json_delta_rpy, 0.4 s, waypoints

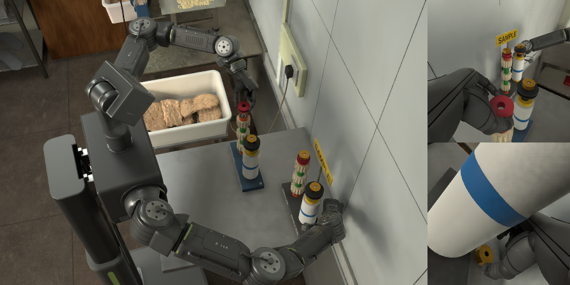R 631 -191 38, 19 12 -98, 48 85 19, 29, tips 12 11 104, 12 68 105, 5 37 62, -9 34 55, -18 33 50. L 462 156 281, -40 -48 -78, -77 64 0, 21, tips 12 -16 104, 13 -63 105, 6 -38 54, -9 -36 48, -19 -34 44. Base. Camera 91 -784 1476, 16 57 -81, 95 -32 -4

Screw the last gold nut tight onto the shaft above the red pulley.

{"right": {"position": {"x": -0.4, "y": 0.0, "z": -11.1}, "thumb": {"thumb_x": 0.1, "thumb_y": 0.1, "thumb_z": 0.0}, "middle": {"middle_x": 0.0, "middle_y": 0.0, "middle_z": 0.1}, "ring": {"ring_x": -0.1, "ring_y": -0.1, "ring_z": 0.0}, "little": {"little_x": 0.8, "little_y": 0.1, "little_z": -0.8}}, "left": {"position": {"x": -0.8, "y": -0.8, "z": -3.7}, "grip": 0.08, "thumb": {"thumb_x": 0.3, "thumb_y": -6.5, "thumb_z": -1.0}, "index": {"index_x": 0.6, "index_y": 6.5, "index_z": -1.0}, "middle": {"middle_x": 0.0, "middle_y": 0.0, "middle_z": -0.6}, "ring": {"ring_x": -0.1, "ring_y": -0.1, "ring_z": 0.0}, "little": {"little_x": 1.0, "little_y": -0.1, "little_z": -0.3}}}
